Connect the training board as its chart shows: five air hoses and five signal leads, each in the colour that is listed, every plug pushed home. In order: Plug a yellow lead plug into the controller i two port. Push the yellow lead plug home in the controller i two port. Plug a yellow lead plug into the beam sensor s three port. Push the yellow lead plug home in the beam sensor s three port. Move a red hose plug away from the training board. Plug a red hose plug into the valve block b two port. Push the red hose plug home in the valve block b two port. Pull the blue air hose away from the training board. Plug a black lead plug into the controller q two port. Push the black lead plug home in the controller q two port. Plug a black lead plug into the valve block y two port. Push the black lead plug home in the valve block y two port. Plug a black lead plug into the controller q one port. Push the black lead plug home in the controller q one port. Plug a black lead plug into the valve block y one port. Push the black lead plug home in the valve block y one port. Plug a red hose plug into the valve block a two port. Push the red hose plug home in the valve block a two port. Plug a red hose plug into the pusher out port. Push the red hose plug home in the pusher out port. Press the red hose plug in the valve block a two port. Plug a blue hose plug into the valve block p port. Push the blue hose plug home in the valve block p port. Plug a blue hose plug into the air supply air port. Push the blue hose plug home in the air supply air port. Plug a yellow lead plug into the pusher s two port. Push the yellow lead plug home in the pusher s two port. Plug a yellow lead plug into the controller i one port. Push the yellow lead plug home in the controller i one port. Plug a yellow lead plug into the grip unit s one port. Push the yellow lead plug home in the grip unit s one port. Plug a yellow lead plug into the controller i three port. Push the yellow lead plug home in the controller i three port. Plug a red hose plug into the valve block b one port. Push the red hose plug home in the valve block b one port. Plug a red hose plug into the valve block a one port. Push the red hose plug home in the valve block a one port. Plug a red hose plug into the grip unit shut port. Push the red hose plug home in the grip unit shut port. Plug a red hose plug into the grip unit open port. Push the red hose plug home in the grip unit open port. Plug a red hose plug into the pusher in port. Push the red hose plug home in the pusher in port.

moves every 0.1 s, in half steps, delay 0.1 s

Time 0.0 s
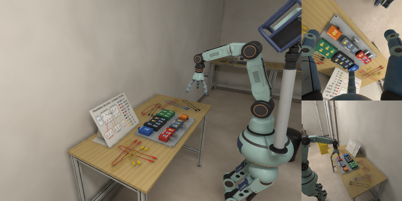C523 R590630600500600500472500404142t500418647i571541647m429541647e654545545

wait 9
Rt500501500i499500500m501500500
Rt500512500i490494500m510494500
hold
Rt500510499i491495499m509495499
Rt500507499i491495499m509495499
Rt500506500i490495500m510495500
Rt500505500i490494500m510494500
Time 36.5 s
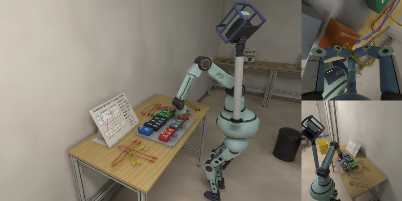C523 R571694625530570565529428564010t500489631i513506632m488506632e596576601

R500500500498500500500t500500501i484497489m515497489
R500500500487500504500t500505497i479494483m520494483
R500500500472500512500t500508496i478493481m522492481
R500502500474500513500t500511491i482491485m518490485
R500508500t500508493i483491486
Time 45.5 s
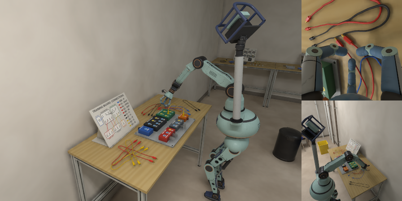C523 R529703693446582480577557528022t500481633i516510632m484510633e608588665

hold
hold
R484506496
R471512494
R463520491500498500500
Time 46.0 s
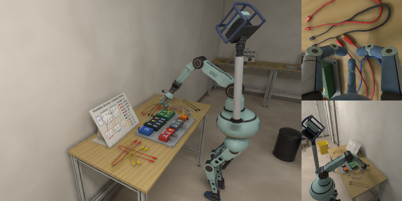C523 R527703693446582481577558528022t500481633i516510632m484510633e606590665

R465524491
R476520495498498500500
R488514498
R492516497
R490518497
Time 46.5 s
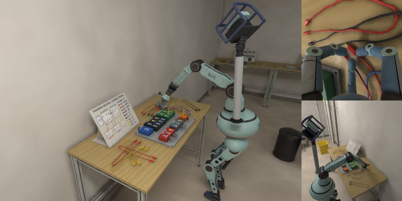C523 R521708691447582479577557528022t500481633i516510632m484510633e603596665

R494514497
hold
R498506500
Rm499501501
hold
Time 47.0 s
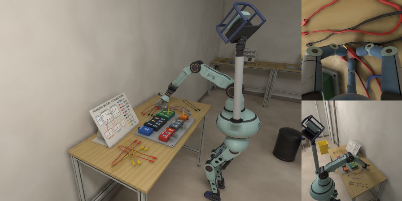C523 R520710691447582479577557528021t500481633i516509632m484509632e602598665

Rt500505500i496498500m503499501
R496504499
Rt500505500i496498500m504498500
Rt500504500i496498500m504498500
R498506500t500501499i498499499m502500499
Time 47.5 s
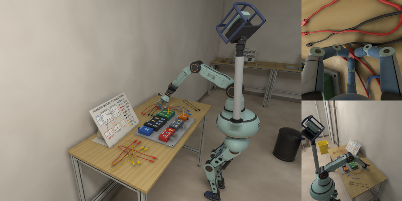C523 R520710691447582479577557528013t500486633i513507632m486507632e601598665

Rt500503498i495497497m505498497
Rm506498497
hold
Rt500503499i494497497
Rt500503499i493497496m507498496
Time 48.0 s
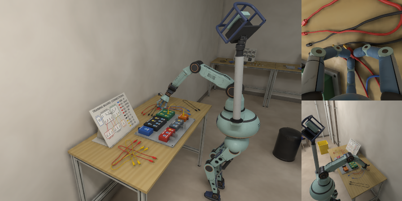C523 R520710691447582479577557528009t500489631i512506632m487505632e602598665

R498500502t500503499m508498496
R498492500
R498478500t500502499i492496495
R500464500t500500501i494498496m506499497
R500454500t500500501i494498497
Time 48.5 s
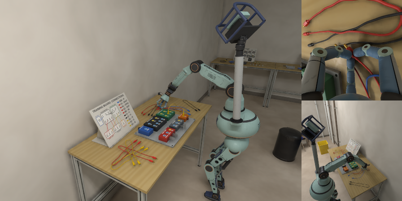C523 R519707691446582479577558528007t500492630i512505633m487504632e602595664

R500448502m506500497
R500454502
R500466500t500499501i495499497m505500498
R500480500
R500492500500500500500t500498501i496499498m504501498
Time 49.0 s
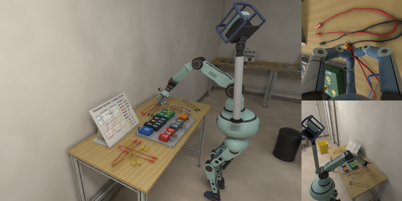C523 R519696691446582479577558528007t500491630i512505633m487504632e605589663

R500498500
hold
hold
hold
hold
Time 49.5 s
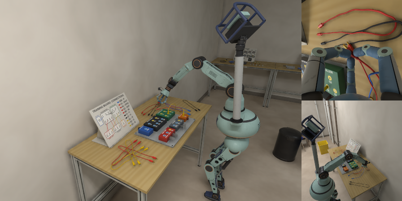C523 R520695691446582479577558528009t500490631i512505633m487505633e605588662

R500478498506494497500
R499458494513486494500
R498448484522478489500
R500452472528472484500
R498456457531470480500t500501500
